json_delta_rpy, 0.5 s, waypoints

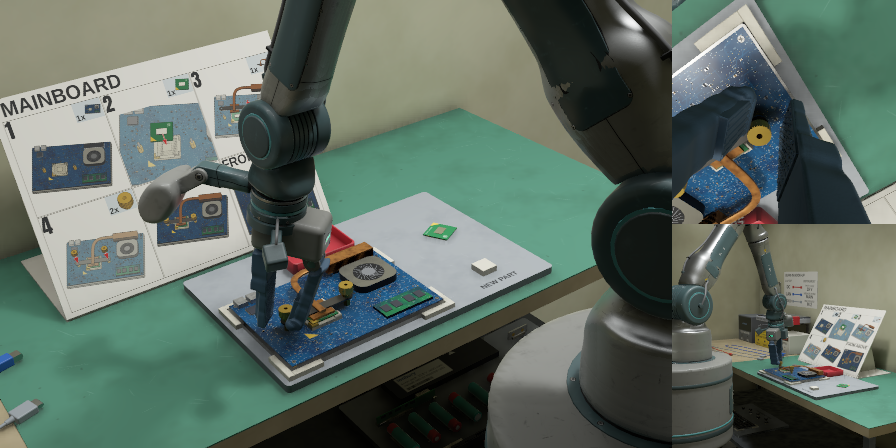R 389 301 56, 8 13 -99, 51 85 16, 23. Camera -555 439 710, 85 -20 -49, -26 -96 -5

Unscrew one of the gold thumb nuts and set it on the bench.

{"arm": {"position": {"x": 23.9, "y": -19.5, "z": 0.3}, "rotation": {"roll": 0.1, "pitch": 0.1, "yaw": 0.0}, "grip": 0.25}}
